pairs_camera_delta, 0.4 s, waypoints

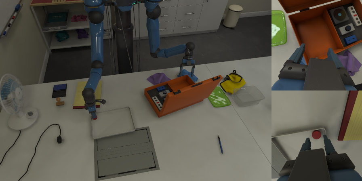R -304 169 1374, 1 68 74, -24 -72 66, 46. L 411 -128 1532, -7 97 22, -99 -10 9, 80. Base. Camera 1182, 0 -67 -74

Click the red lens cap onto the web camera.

R: position x=-1 y=+25 z=+27 rotation rx=+0.0 ry=+0.3 rz=+0.4 | L: position x=+0 y=+0 z=+0 | base forward=+0 left=+0 turn_left=+0.0
